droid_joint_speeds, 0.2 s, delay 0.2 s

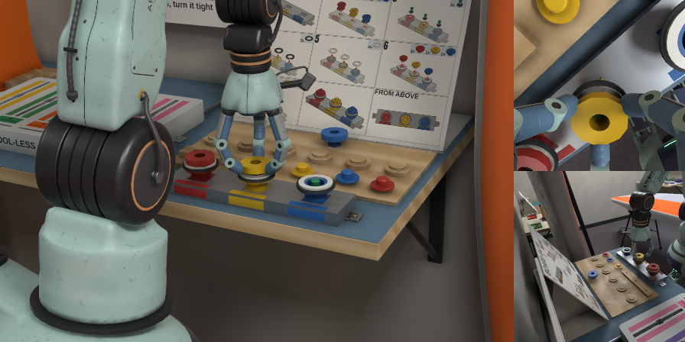R joints -18 2 130 -5 38 167, 305 105 915, 0 0 -100, -82 -57 0, 39, tips 0 -28 146, 24 13 146, -23 14 146. Torso joints 212. Camera -546 -739 1431, 65 64 -41, 69 -72 -4

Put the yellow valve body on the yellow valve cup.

[0.00, 0.00, 0.00, 0.00, 0.00, -0.13, 0.68, 0.000, -0.019, 0.000, 0.023, 0.013, 0.001, -0.023, 0.012, 0.001, 0.000]
